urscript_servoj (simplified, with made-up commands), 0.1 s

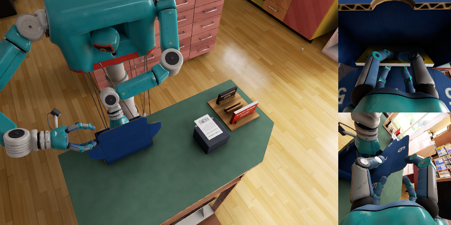R joints 38 60 -35 92 133 -59 12, 484 -204 232, 9 94 -33, 99 -7 10, 60, tips 0 -37 123, 36 0 123, 0 37 123, -36 0 123. L joints 69 -1 -78 74 35 -84 47, 458 -94 56, 51 1 -86, -62 69 -36, 8, tips 0 11 122, 11 0 122, 0 -11 122, -11 0 122. Torso joints 561. Base. Camera 954 -132 918, -53 26 -81, 43 90 1
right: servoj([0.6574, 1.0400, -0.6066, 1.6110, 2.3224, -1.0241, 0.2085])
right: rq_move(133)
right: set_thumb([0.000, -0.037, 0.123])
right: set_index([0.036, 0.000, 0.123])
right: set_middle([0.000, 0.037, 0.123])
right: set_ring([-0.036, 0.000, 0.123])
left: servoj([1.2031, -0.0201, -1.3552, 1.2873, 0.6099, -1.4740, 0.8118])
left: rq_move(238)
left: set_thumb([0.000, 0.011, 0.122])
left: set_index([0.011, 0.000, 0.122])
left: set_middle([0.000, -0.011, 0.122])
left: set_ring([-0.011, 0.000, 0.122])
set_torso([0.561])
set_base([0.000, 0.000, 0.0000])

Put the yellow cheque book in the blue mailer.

right: set_index([0.037, 0.000, 0.123])
right: set_middle([0.000, 0.038, 0.123])
right: set_ring([-0.037, 0.000, 0.124])
left: servoj([1.2028, -0.0214, -1.3425, 1.2762, 0.6330, -1.4728, 0.7935])
left: rq_move(255)
left: set_thumb([0.000, 0.011, 0.123])
left: set_index([0.010, 0.000, 0.122])
left: set_middle([0.000, -0.010, 0.122])
left: set_ring([-0.010, 0.000, 0.122])
